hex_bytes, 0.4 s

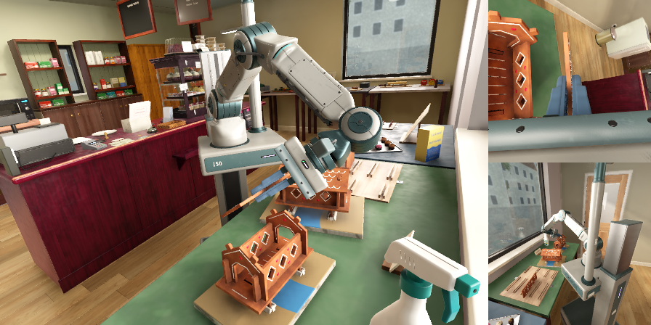R 7 240 472, -87 49 -2, -45 -79 40, 5. Base. Camera 431, -3 34 94, 100 10 0

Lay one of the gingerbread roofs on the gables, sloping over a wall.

97B6589DA7737DA77AF10800800800
